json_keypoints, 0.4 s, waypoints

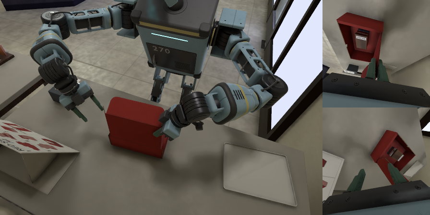R 563 -187 179, -1 46 -89, -77 57 30, 65. L 566 90 192, 4 -53 -85, 100 6 1, 7. Base. Camera 937 205 778, -63 -18 -76, -32 95 4
{"right": {"points": [564.3, -242.1, 285.9, 596.0, -210.9, 166.5, 530.6, -162.5, 192.3]}, "left": {"points": [561.2, 153.9, 294.2, 579.5, 91.2, 192.6, 552.9, 89.7, 192.3]}, "base": [0.0, 0.0, 0.000]}

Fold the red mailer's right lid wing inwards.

{"right": {"points": [559.4, -209.4, 286.1, 597.6, -164.8, 173.0, 518.5, -136.6, 189.9]}, "left": {"points": [561.3, 152.6, 294.0, 579.5, 90.0, 192.4, 553.0, 88.4, 192.1]}, "base": [0.0, -0.1, 0.000]}
